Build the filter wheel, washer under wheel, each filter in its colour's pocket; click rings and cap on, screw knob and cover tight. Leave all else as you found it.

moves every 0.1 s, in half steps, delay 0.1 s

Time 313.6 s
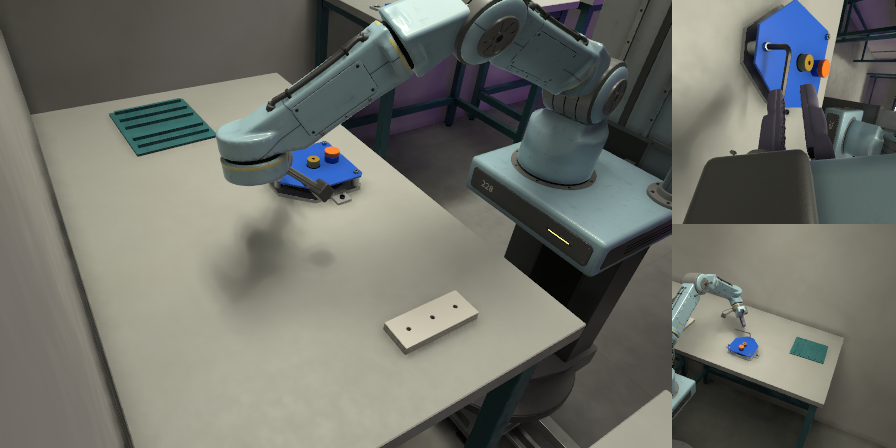C539 R484614431507561579525423558014e546545412

R495496503475434496500
R497496502473428493500
R497498502472426488500
R498500501474424483500
R500500500477424481500
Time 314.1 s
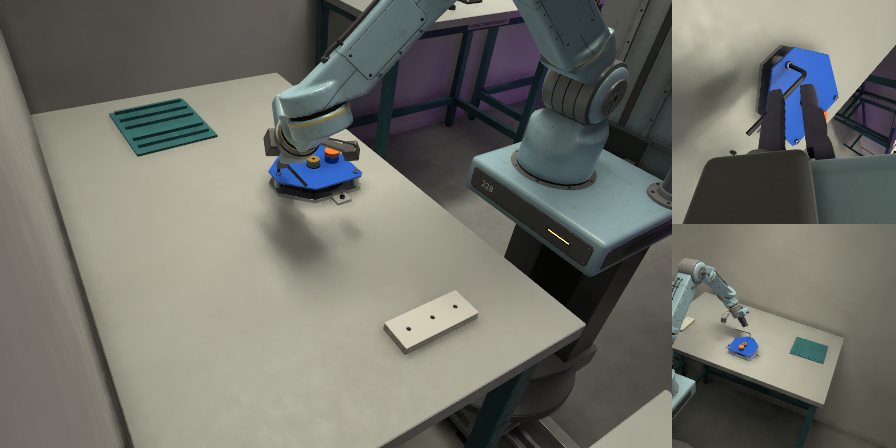C539 R483614431468579552475440576014e556522425

R503500501481424479500
R504500502483426475500
R504502502488430475500
R504502502492432474500
R506502503497434474500
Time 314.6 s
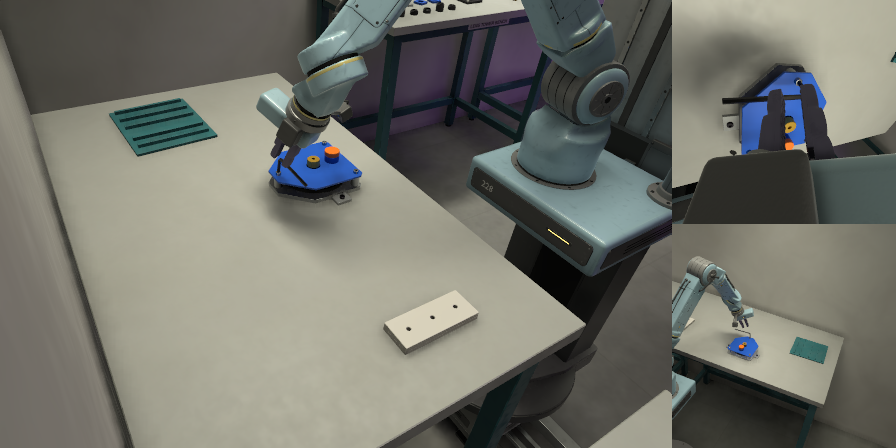C539 R484614432464592515419462545014e556511447

R506504506498436473500
R507506508501434474500
R508506509504432475500
R509506508508430474500e466528554
R508510509513430474500
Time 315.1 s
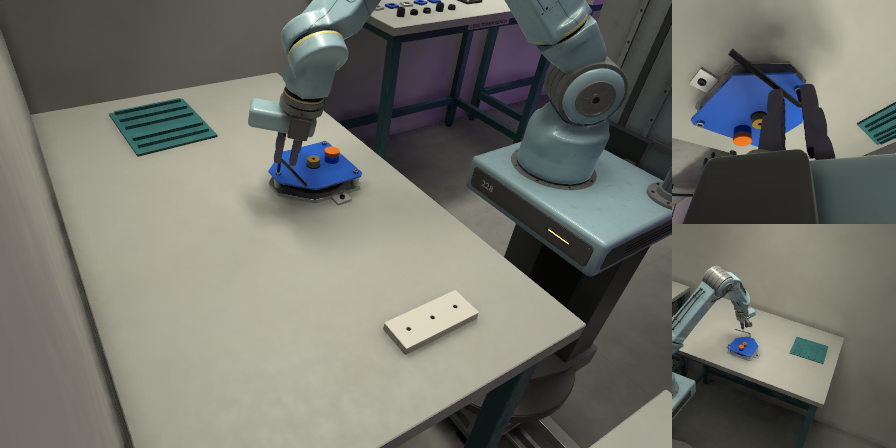C539 R487615433483599501402484486014e549514468

R506514510513438479500
R506514506511454487500
R503512505507472492500
R502506503502488496500
hold
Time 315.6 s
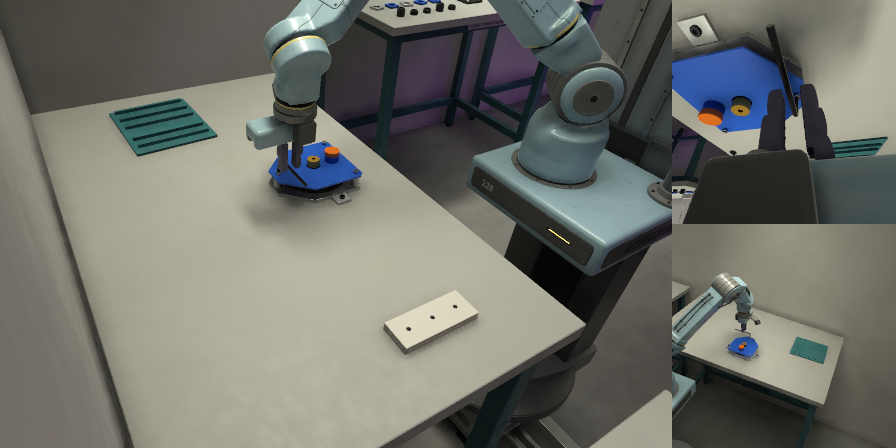C539 R488618435497600506416500446014e543520472

R500500500
hold
R500506500
R500512500498500501500
R498518501
R497516499
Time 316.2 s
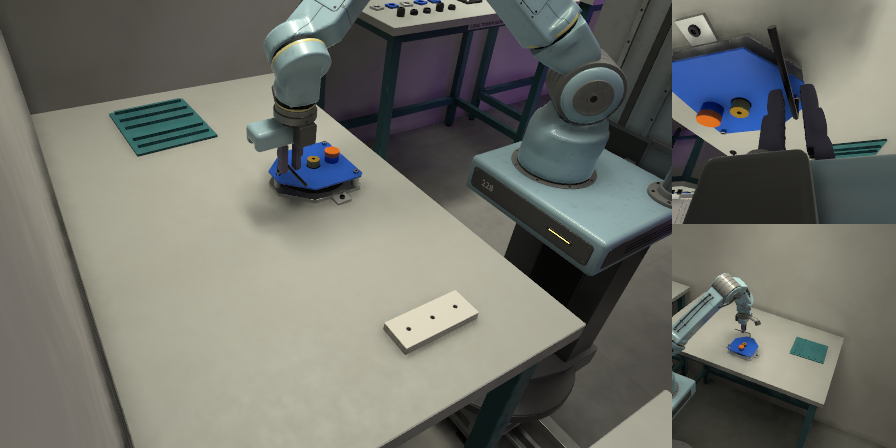C539 R488619436496600506416500445014e542521473

R496508498498498501500
R497502499
R501500502500500500500
hold
R500500500500500500486
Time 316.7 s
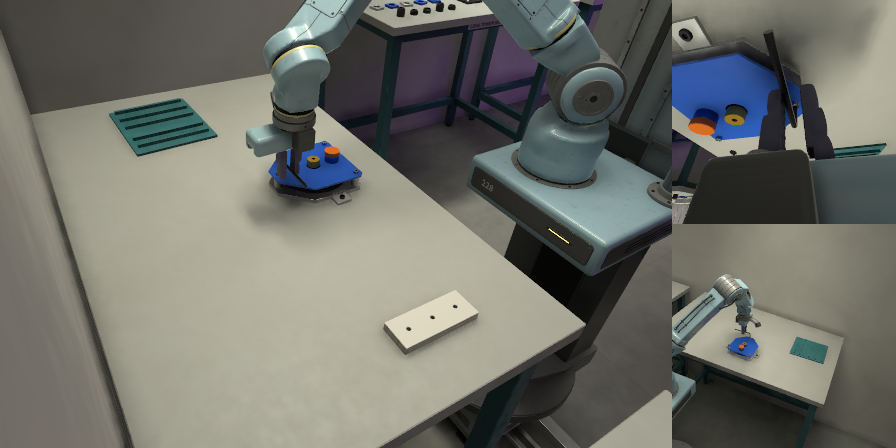C539 R487622435496600505417499445014e541522473

hold
hold
hold
hold
hold
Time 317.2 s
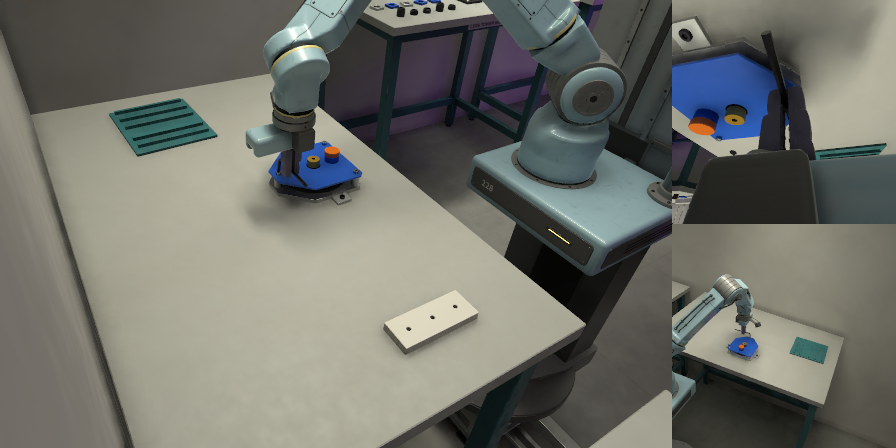C539 R487622435496600505417499445004e541522473

hold
hold
R500500500495500496500
R498498501491504492500
R494498497493520495500
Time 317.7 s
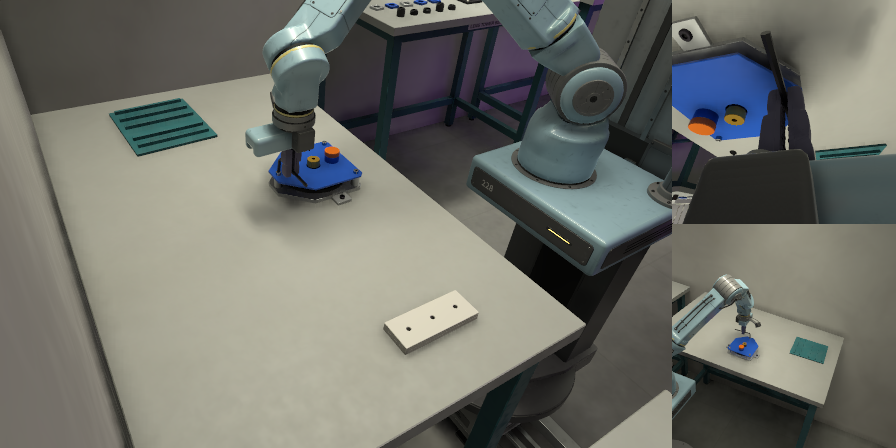C539 R487621435497600503417499445003e541522474

R487500494497540499500
R484502493500556500500
R481502495500564500500
R480502498500566500500
R479502500500568500500
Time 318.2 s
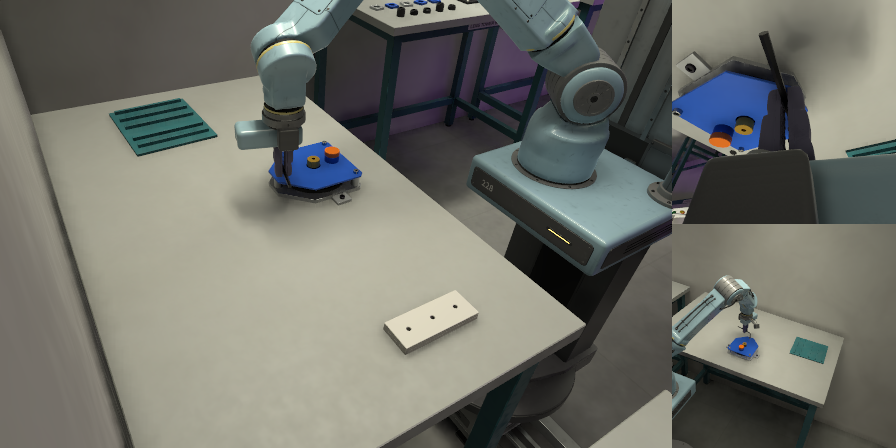C539 R484621434499600500402499479004e540524472

R479502503503568501500
R478502506503570501500
R480502509503570501500e497508486
R479502512502570499500
R481502515502572499500
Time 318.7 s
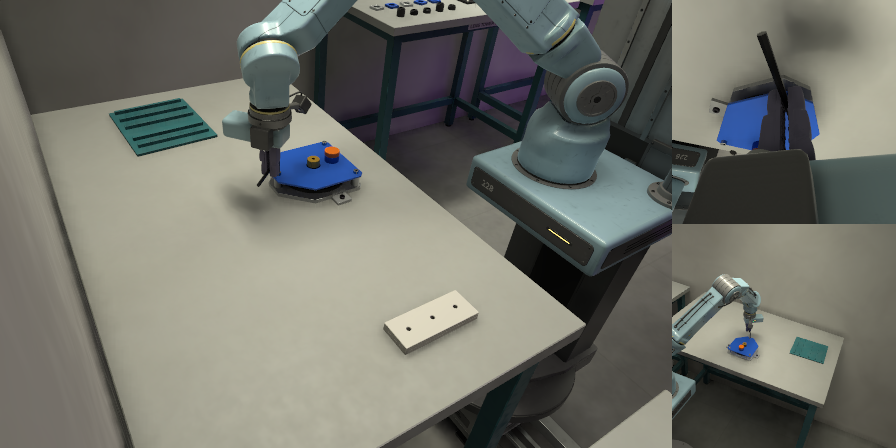C539 R478621434499600500407499537004e538526467

R480502518503572501500
R482502522503572501500
R484502525503572501500
R486502529504572500500
R489502529503570498500
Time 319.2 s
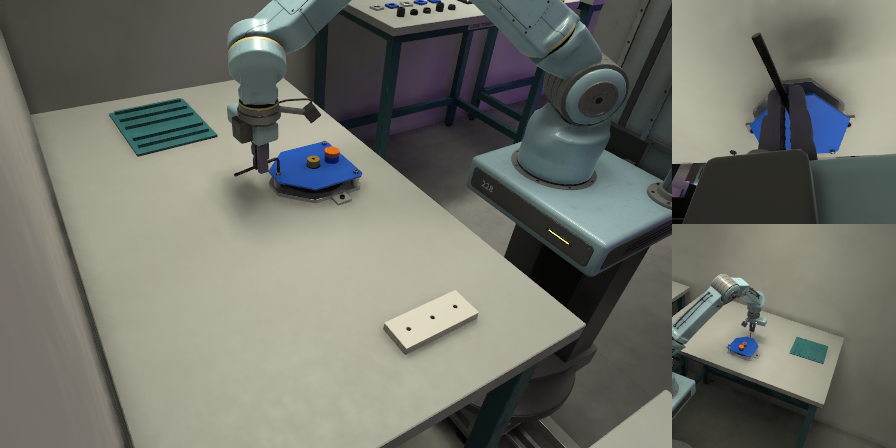C539 R474621436499600499445500584005e538527463

R492502530503566498500
R495502531503558498500
R498502524503536498500
R500502521503518498500
hold
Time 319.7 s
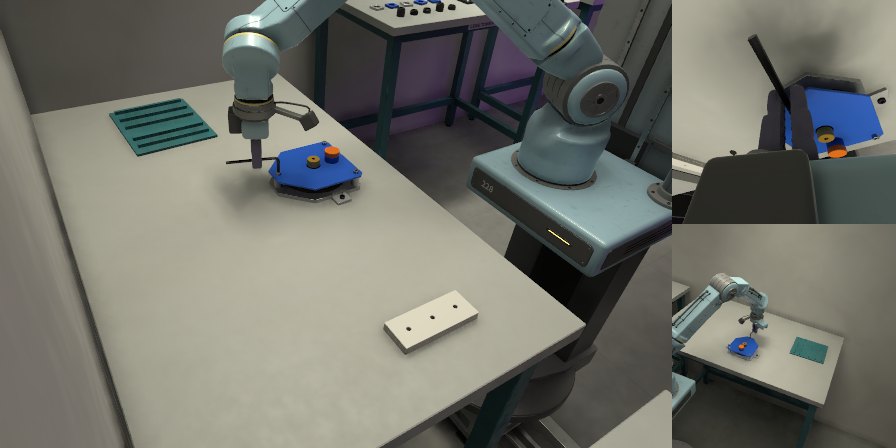C539 R472621440499600499488501599006e538527461

hold
R504502511503488498500
R506502506503470498500
R505502501503468498500
R505502497502474499500
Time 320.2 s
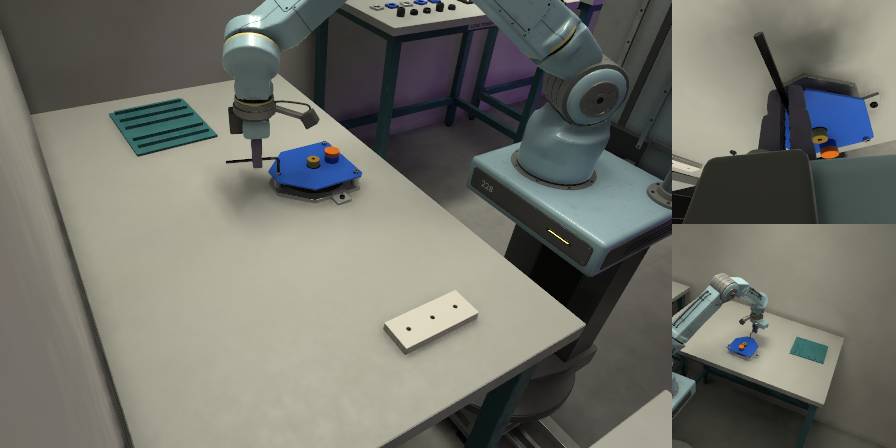C539 R472621440499600500476500597004e538527461

R505496497502482499500
R505488501
R515478514499492498500
R525476532499488498500
R539480552500484500500
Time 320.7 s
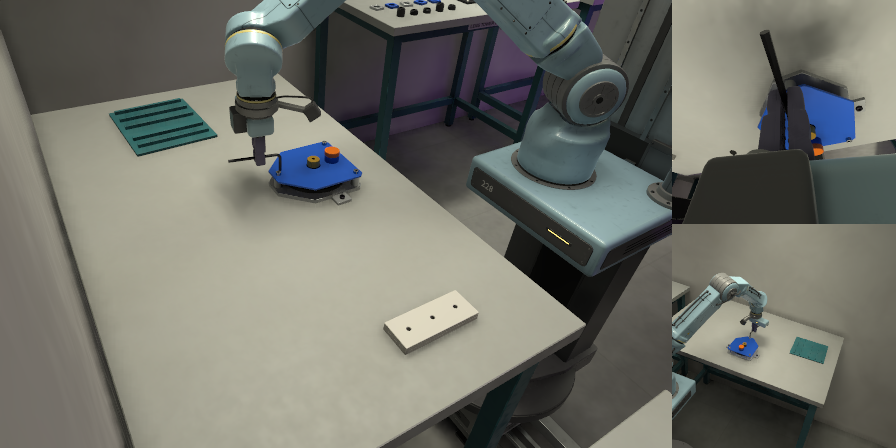C539 R474619440500600501463499593003e539525463

R550488563500478500500
R557494571500476500500
R557500571500476500500e535466554
R553504564500478500500
R544508553500482500500
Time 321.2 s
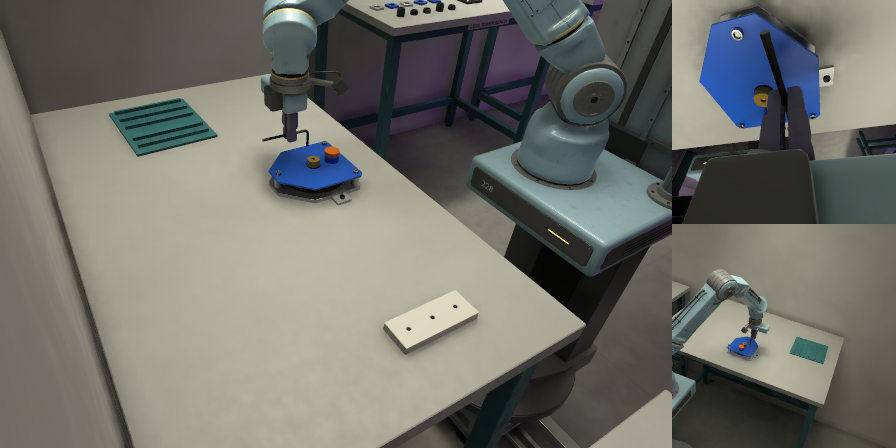C539 R487616457500600501446499584003e549515475

R529514534500488500500
R516514521500492500500
R508510509
hold
hold
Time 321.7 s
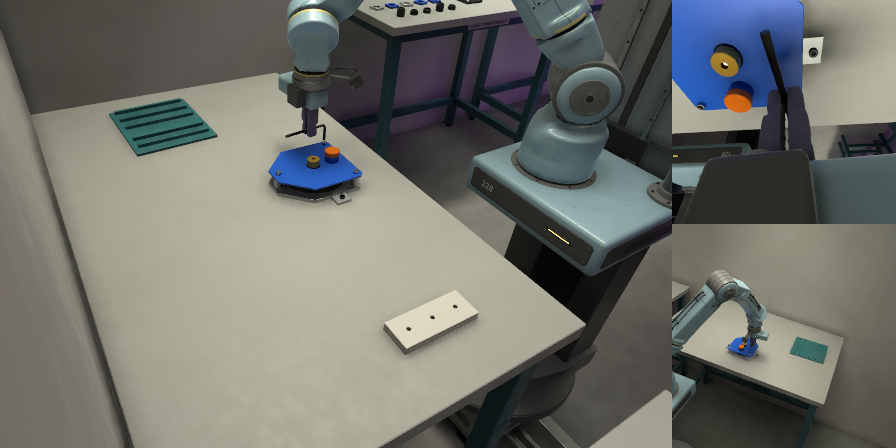C539 R494619466499600501437499577003e552512480

hold
R501506502501500497500
R501510502502500496500
R500512500
R499510498
R500506500
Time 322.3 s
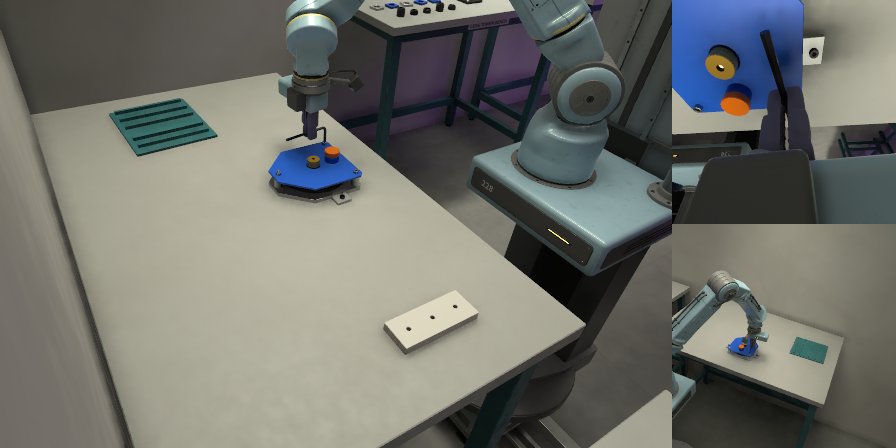C539 R494621466501600502437499578003e551513480

hold
hold
R500502500501500497500
R498502501501504495500
R494502506501522497500
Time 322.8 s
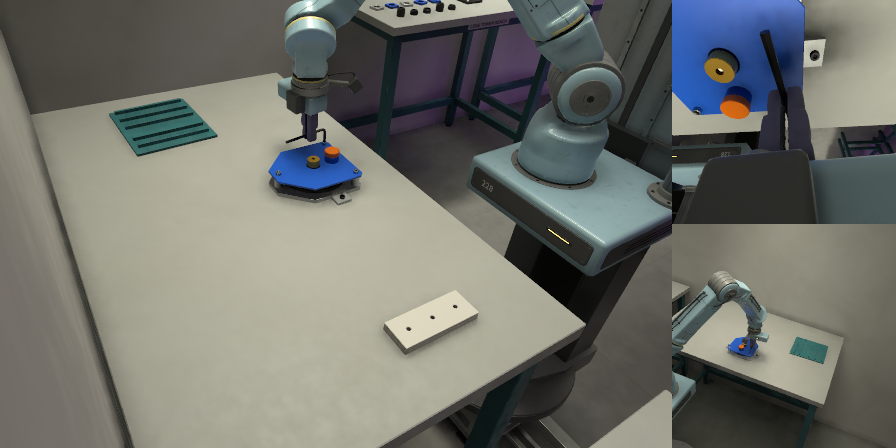C539 R494621466502600502437500578003e550514480

R491502512500544500500
R489502518500560500500
R490502519502568499500
R492502523502572499500
R495502524502572499500
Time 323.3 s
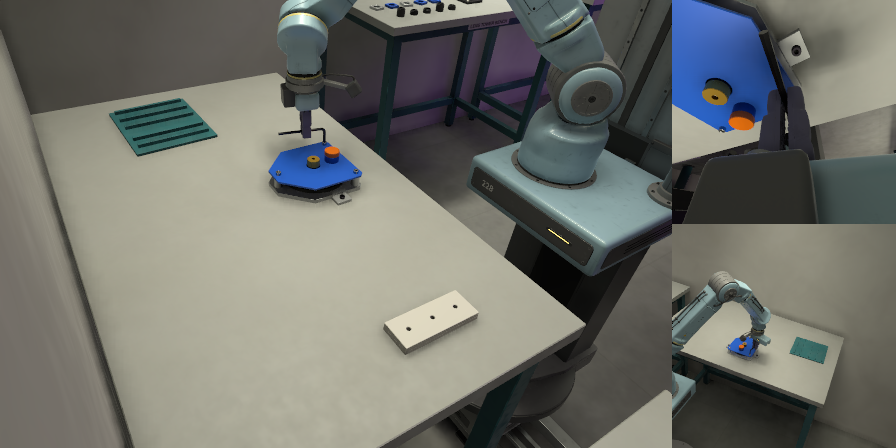C539 R492621470504600500479501598003e549515478

R500502523502574499500
R502502524502574499500
R507502524502576499500
R508502523502574499500
R512502521501576497500
